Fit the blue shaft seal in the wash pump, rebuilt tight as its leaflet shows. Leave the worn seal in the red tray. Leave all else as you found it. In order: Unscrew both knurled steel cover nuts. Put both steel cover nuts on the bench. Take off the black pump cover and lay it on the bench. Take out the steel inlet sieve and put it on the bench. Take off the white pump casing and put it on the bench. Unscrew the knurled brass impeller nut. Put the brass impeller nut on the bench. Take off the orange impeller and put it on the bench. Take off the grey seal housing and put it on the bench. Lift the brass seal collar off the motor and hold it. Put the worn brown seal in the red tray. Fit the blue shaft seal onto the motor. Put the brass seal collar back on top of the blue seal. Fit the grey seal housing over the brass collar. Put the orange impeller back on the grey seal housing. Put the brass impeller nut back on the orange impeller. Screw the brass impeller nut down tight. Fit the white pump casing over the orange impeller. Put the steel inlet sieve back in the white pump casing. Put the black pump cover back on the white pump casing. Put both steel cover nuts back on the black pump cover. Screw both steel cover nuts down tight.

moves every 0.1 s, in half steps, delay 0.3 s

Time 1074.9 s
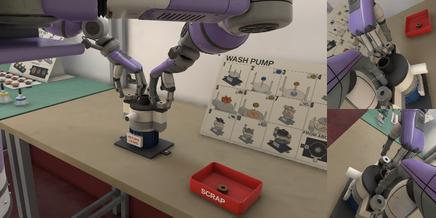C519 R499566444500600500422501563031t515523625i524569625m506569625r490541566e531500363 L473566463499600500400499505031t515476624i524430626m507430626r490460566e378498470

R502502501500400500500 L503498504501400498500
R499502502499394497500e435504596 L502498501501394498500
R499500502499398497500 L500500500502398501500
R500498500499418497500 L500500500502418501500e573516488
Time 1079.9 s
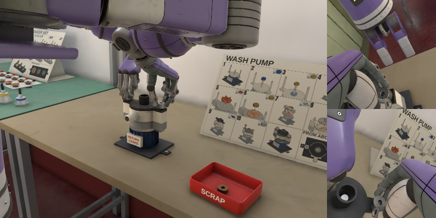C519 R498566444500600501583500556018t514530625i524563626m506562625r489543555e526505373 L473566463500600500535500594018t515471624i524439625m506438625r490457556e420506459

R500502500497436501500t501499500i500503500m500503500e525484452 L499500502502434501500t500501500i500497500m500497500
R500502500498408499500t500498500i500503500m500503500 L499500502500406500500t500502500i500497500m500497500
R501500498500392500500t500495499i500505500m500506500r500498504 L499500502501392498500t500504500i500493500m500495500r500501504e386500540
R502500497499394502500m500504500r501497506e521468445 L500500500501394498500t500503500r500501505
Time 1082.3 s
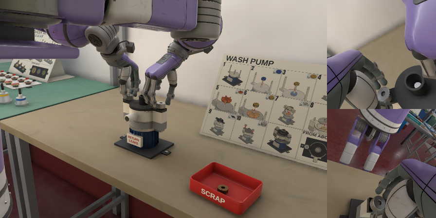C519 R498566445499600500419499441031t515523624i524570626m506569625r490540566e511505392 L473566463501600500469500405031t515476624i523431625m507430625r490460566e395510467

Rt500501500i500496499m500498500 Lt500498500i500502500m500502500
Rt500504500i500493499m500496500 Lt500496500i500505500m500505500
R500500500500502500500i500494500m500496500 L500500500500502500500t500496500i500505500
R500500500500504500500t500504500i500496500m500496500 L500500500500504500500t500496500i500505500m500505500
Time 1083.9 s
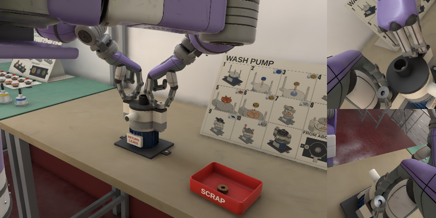C519 R498566445501600499405501530018t514530624i524563625m506563624r490540561e529502368 L473566463499600500405499469018t515470624i524437626m506436625r490460561e378501470

R503500499502568501500t503513497i498492498r500501498 L500500500500566500500
R501500498500564500500 L500500500500564500500r500499498e525514500
R501500498500564500500e502458492 L500500500500566500500
R498500499500562500500r500501499e503490490 L500500500498564499500
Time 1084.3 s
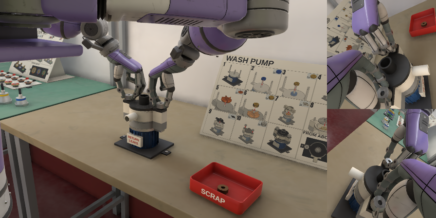C519 R498566445500600499434501575018t514530624i524562625m507562625r490541558e533495359 L473566463499600500402499521018t516470624i524438625m506437625r490459558e379500470

R498500499500562500500e503526486 L498500499498562499500
R498500499500564500500e503554486 L499500497500564500500
R500502500500578500500 L501500498502578501500
R500502500500598500500 L500500500502596501500
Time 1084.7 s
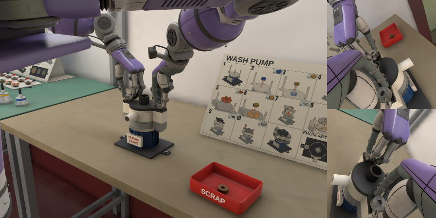C519 R498566444500600499474501597018t514530624i524563626m506562625r490543556e534492357 L473566463500600499423500563018t516470624i524438625m506437625r490458556e387504469

R500500500500608500500 L500500500500606500500e608502471
R500500500501608498500 L500500500500606500500
R500500500501594498500 L500500500502592501500
R500500500501572498500 L500498500502570501500
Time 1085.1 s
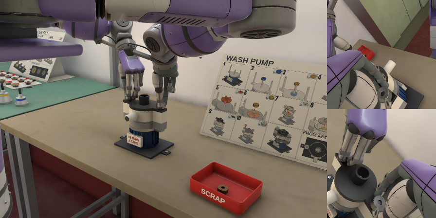C519 R498566444499600499535501594018t514530624i524563626m506562625r490543556e532501362 L473566463500600500473500596018t516470624i524438625m506437625r490458556e405506465

R500500500498540499500t504513496m499496498 L500498500502540501500t499486496m501505497r500499500
hold
hold
R500500500498498499500t503511497i499494498m500497499 L500500500503496502500t499489497i499504498m500504498
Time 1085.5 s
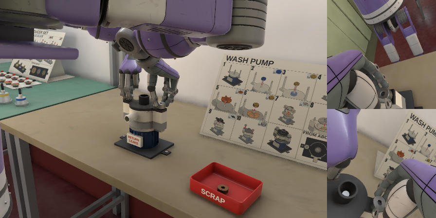C519 R498566444500600501582500557018t514529624i524562626m506562625r490543556e526506372 L473566463500600499533501594018t516471624i524439625m506438625r490457556e420506459

R500500500498492499500t501504499i500498499m500499500 L500500500502490501500t500496499i500502499m500502499
R500500500500482500500t500499500i500501500m500501500 L500500500500480500500t500501500i500499500m499500500e482494511
R500500500500466500500t500499500i500501500m500501500 L500500500500466500500t501501500m500499500
R500500500499436502500t500498500i500502500m500502500e526480450 L500500500503436499500t501502500i500498500m500498500
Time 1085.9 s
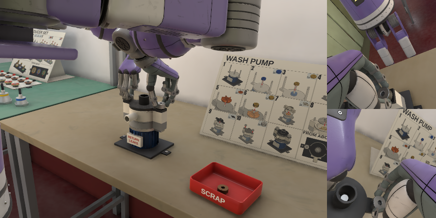C519 R498566444500600500582500557018t514529624i524562626m506562625r490543556e526506372 L473566463499600500533500594018t515471624i524438625m507437625r490457556e419506459

R500500500499408502500i500502500m500503500 L500500500501408498500t501502500i500497500m500498500
R499500497500392500500t500495500i500505500m500506500r500500501 L497500501500394500500t500504500i500494500m500495500r500501501
R499502497500392500500i500505500r500498505e521470445 L497502501498394499500i500494500r500502505e389498530
R501498498502408501500t500498500m501503500r500497506e511456472 L499498502499408497500r500503506
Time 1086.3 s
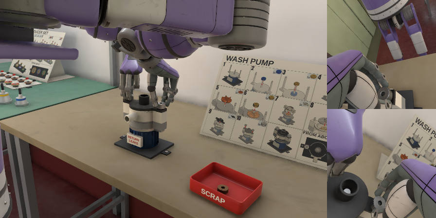C519 R499566445500600500558501581023t515526624i524565626m506564625r490543556e531503363 L474566463500600501498499600023t516473624i524436625m506435625r490457556e407506465

R502498501501424503500r500498506 L499498502499422497500t499500500i500499500r500502506
R502500501499430502500m500501501r500500505 L500500500498430499500r500501505
R502500501499434502500r500500503 L500502500498434499500r500500504e455470507
R503498502502434501500t500501500r500500502 L500500500500434500500
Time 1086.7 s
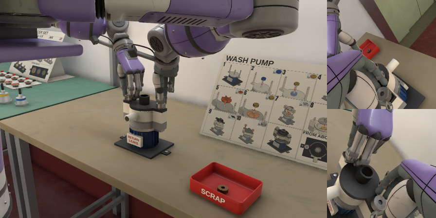C519 R498566444501600499490501599032t515523624i524570626m506569625r490540562e534496356 L473566463499600501433499574031t515477624i524430625m507431625r490460561e388504469

R502498501502432501500e495522518 L500498500500432500500
R500500500500432500500 L500498500500432500500
R497500501500432500500 L498500499500434500500e487480499
R498502499499434502500 L499502497500434500500e485518498
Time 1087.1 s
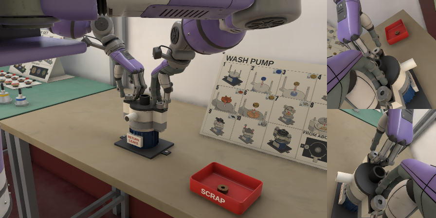C519 R499566444500600500444501583032t515523624i524570626m506570626r490540566e533497358 L473566463499600500406499534031t515476624i524430625m506431625r490460566e380497470

R499500502500434500500 L501500498500432500500e488550498
R500500500500420500500 L502500501501420498500e502558497
R500502500500402500500 L501500503501402498500
R499500502501396498500 L503498504501394498500
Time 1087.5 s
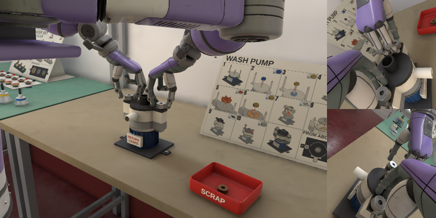C519 R498566444500600499412500548031t515524624i524570626m506570626r490540566e530503366 L473566462499600500401499487031t515476624i524430625m506431625r490460566e378499470

R499500502501390498500e429498598 L502498501502388501500e578528491
R500500500499408497500 L502500501502406501500
R500500500499428497500 L500500500502428501500
R503500499497456496500 L498500499502458501500
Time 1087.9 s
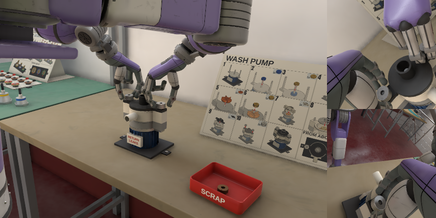C519 R498566445499600501402500479031t515524624i524570626m506570626r490540566e518505384 L473566463501600499433500425031t515476624i524430625m506431625r490460566e387507469

L498500499501484503500
R502500501
hold
hold
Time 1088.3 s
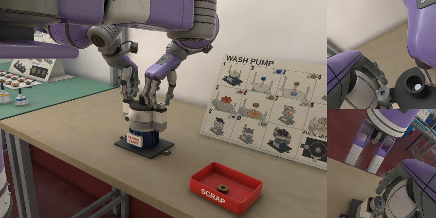C519 R498566444499600500421499439031t515524624i524570626m506570626r490540566e511504392 L473566463501600500472500404031t515476624i524430625m506431625r490460566e396510467

hold
Rt500504501i500495500m501495500 Lt500496500i500504500m500503500
Ri500494500m501494500 L502500501500502500500i500505500m500504500
R500500500500502500500t500505500i500494500m500494500 Lt500496500i500505500m500504500
R500500500500504500500t500506500i500494500m500494500 L500500500500502500500t500497500i500505500m500504500
